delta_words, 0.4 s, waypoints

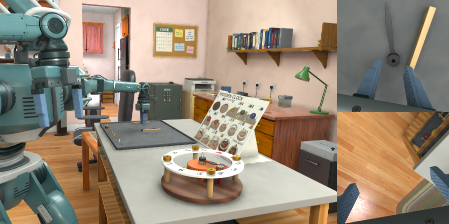R -249 142 690, 12 99 -4, 36 0 93, 110. L -138 370 1700, 0 100 0, 36 1 -93, 35. Base. Camera 424, 0 17 98, 100 -3 0

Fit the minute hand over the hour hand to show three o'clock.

R right 0 L right 1 down 32 away 1 tipaway 0 B500500500
